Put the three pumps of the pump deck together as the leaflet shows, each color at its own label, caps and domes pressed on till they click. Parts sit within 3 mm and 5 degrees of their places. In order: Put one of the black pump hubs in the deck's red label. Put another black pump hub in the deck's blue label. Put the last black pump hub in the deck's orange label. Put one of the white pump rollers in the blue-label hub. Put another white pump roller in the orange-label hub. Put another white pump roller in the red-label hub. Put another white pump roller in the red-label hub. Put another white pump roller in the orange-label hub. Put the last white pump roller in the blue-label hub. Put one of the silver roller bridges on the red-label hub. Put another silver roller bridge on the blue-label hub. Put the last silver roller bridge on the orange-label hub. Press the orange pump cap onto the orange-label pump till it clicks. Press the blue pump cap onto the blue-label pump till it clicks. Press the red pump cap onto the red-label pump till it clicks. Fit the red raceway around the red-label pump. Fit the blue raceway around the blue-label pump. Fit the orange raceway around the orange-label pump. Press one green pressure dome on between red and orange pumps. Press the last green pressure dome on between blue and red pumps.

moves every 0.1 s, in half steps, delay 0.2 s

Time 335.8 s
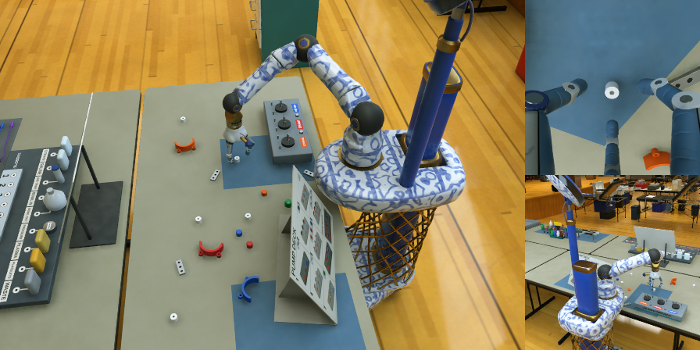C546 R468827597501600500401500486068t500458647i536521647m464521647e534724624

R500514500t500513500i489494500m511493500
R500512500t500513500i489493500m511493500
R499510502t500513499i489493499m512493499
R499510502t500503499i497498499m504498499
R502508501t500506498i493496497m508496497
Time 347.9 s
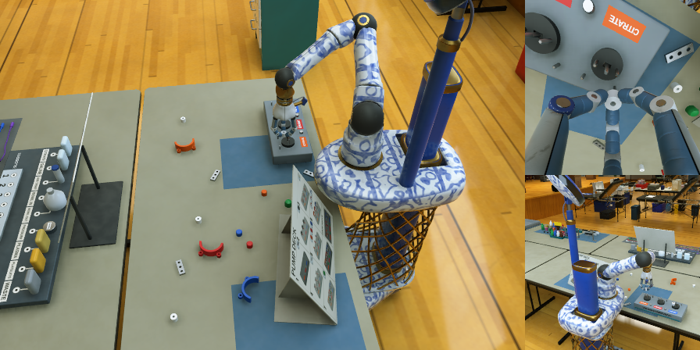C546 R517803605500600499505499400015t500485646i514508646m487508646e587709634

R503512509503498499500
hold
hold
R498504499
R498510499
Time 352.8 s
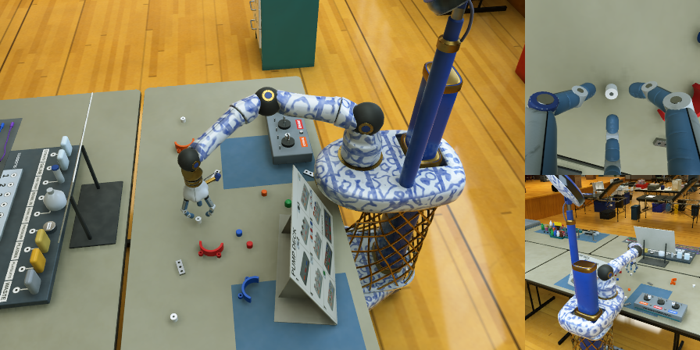C546 R437824519501600500512500401048t500468647i528516647m472516647e498742569

hold
hold
hold
hold
R499516502t500506500i495497500m505497500
R497530501t500511500i490494500m510494500
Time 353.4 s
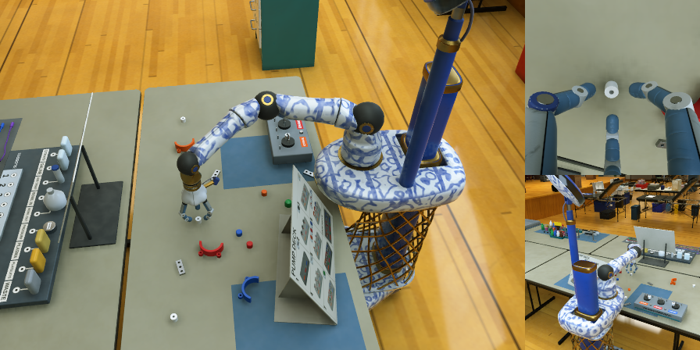C546 R436825519500600500512500401048t500468647i528516647m472516647e498742568

R497532501t500512500i489494500m511494500
R497524501t500512500i489494500m511494500
R500518500t500503499i496498498m504498498
R500512500t500507497i491495496m509495496
Rt500501500i499499500m501499500
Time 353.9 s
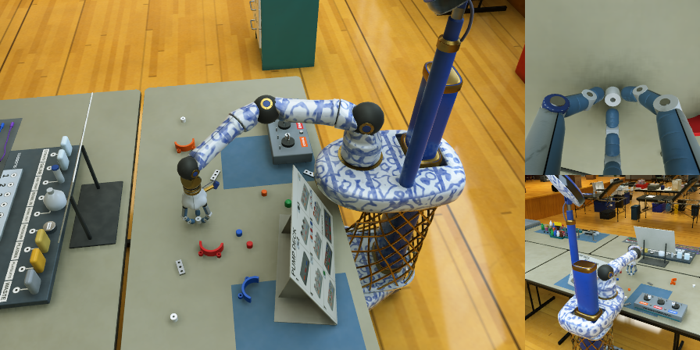C546 R436832519500600500512500401020t500483647i516509647m484509647e498747567

Rt500504500i495497499m505497499
Rt500507498i491495496m509495496
Rt500509495i487493493m513493493
hold
Rt500508496i488494494
hold
R502496501
R504478505
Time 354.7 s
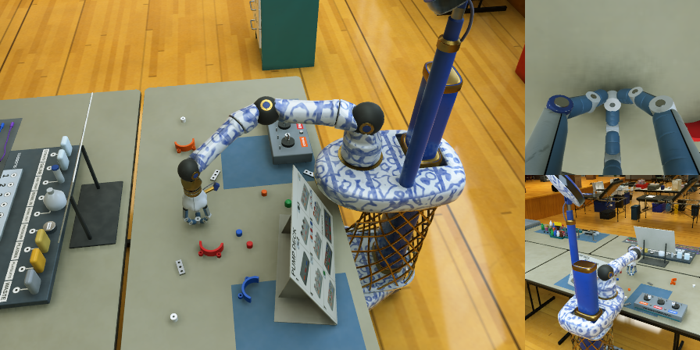C546 R436833519500600500512500401015t500485645i513507646m486508646e498747567

R511458517
R532452550
R554460581e529434598
R569470603
R575476609
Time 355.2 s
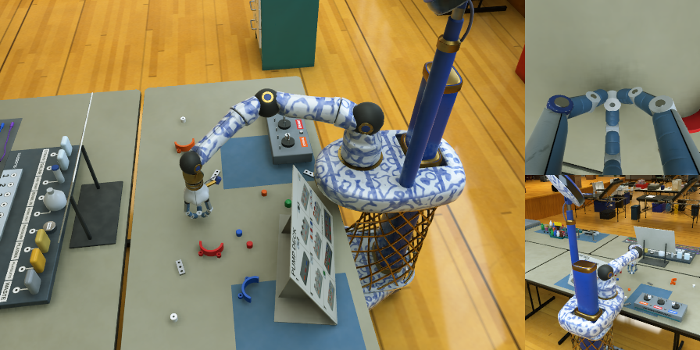C546 R439826524500600500512500401015t500485646i513507646m486508646e499740574

R576480610
R577480613
R576480614
R577480613i488496494
R575482611
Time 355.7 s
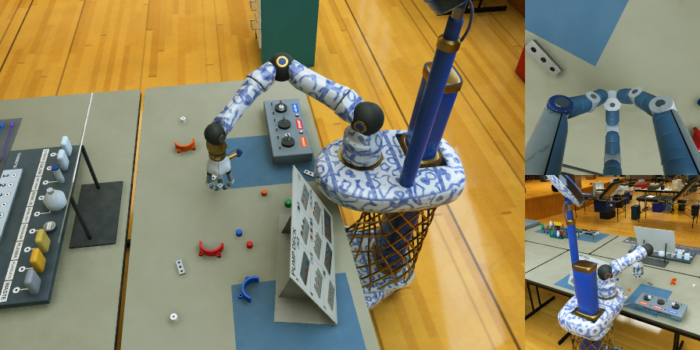C546 R457820552499600499512499401015t500485646i513507646m486508646e514725603

R575482611
R577482613501500498500
R575480611
R575482611
R575482611
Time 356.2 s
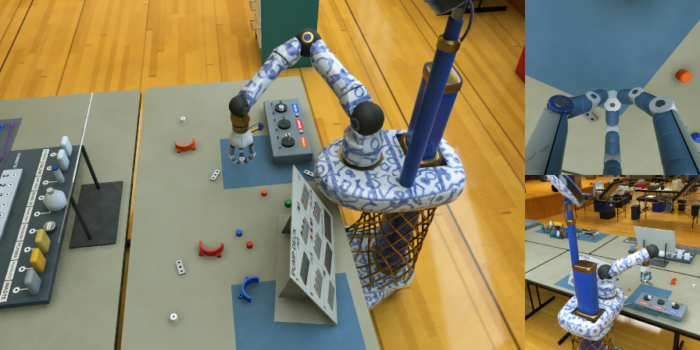C546 R479814584499600499512500401015t500485646i513508646m486508646e543714625

R577480613
R576480610
R575482609
R575482609
R575480609
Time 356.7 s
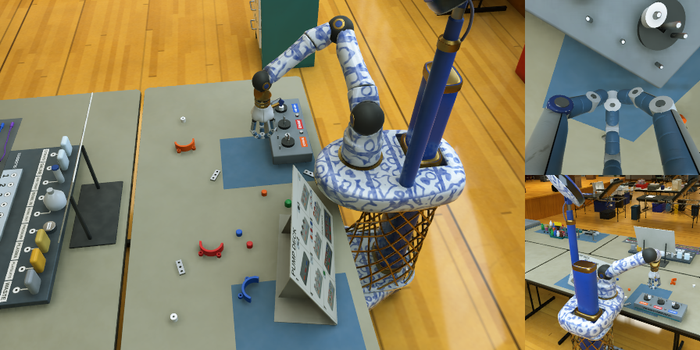C546 R496810610500600499512499401015t500485646i513508646m486508646e566710633

R568482600
R553492576
R535498552
R515502524
R505502508
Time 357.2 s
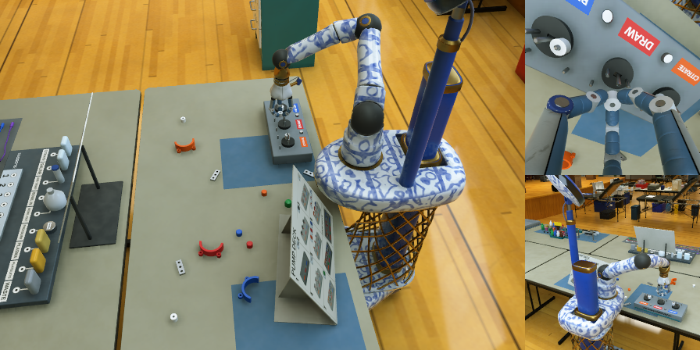C546 R515806638500600499512499401015t500485646i513508646m486508646e590710634

R500500500
hold
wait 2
R502502501
R506506502501500503500
R506516502
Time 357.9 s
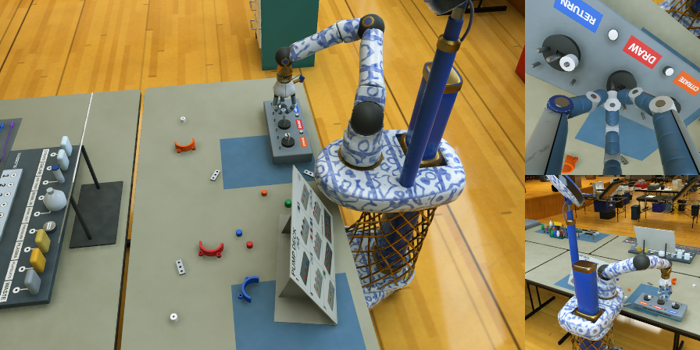C546 R516806640500600499512499401015t500485646i513508646m486508646e591710634

R502526501
R500530500
R500530500
R501530498t500507497m513494493
R498530499
